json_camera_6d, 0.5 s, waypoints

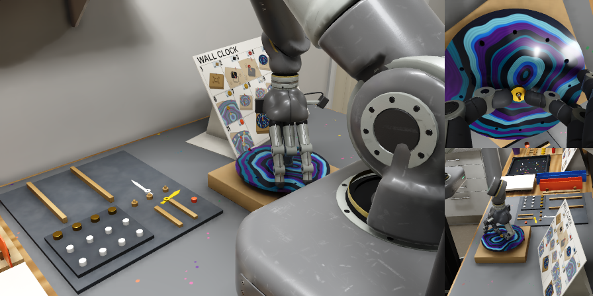R 140 31 959, 2 94 34, 12 33 -94, 15, tips 0 -21 158, 30 96 176, 0 18 161, -30 96 176. Base. Camera 529, -1 -90 -44
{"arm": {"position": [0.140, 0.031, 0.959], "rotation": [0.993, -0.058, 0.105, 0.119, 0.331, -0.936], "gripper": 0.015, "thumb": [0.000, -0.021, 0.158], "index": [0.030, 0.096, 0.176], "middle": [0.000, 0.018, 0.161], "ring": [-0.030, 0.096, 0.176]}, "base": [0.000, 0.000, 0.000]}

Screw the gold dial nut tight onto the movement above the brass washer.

{"arm": {"position": [0.141, 0.034, 0.959], "rotation": [0.970, 0.103, -0.221, -0.243, 0.317, -0.917], "gripper": 0.000, "thumb": [0.000, -0.003, 0.148], "index": [0.030, 0.095, 0.176], "middle": [0.000, -0.010, 0.142], "ring": [-0.030, 0.096, 0.176]}, "base": [0.000, 0.000, 0.000]}
